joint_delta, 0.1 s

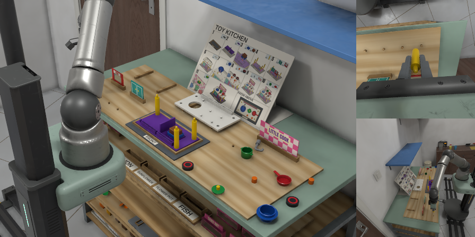R joints -40 47 25 87 -23 51 73, 364 494 109, 0 1 -100, 0 100 1, 17. Torso joints 549. Base. Camera -540 -1154 1094, 53 65 -55, 77 -64 0

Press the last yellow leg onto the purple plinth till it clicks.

R548443502600508458477483 B500500500
